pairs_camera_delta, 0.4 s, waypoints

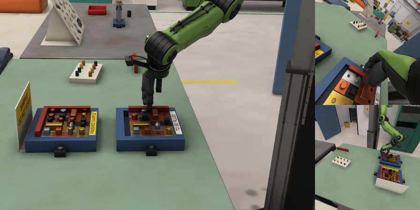R -25 -7 1279, -5 92 39, -10 -39 92, 18, tips 16 30 124, 25 62 126, 7 62 125, -10 43 55. Base. Camera 558, 4 -92 -39

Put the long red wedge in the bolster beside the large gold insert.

position x=+1 y=-20 z=-9 rotation rx=+0.6 ry=-1.3 rz=-0.2 thumb thumb_x=+0 thumb_y=+1 thumb_z=+1 index index_x=-1 index_y=+1 index_z=-1 middle middle_x=-1 middle_y=+1 middle_z=+0 ring ring_x=+0 ring_y=-2 ring_z=+7 | base forward=+0 left=+0 turn_left=+0.0
